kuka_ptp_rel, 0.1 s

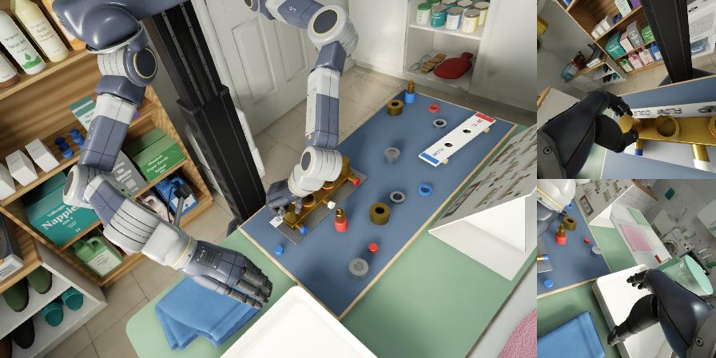R joints 65 59 -67 80 73 -72 -32, 542 -338 190, 0 0 -100, 82 57 0, 96, tips 15 -12 123, 21 106 124, 4 106 125, -13 107 122, -28 104 102. L joints -14 79 -120 40 -35 73 66, 414 -107 78, 0 0 -100, 88 48 0, 26, tips 19 -26 124, 24 -67 125, 5 -67 125, -10 -43 55, -22 -42 51. Torso joints 706. Base. Camera 894 -388 780, -62 33 -71, 64 73 -22

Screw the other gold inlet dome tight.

L: PTP_REL {A1 -0.10, A2 -0.04, A3 0.02, A4 -0.19, A5 0.00, A6 0.23, A7 -0.20}
L: GRIP(11.5)
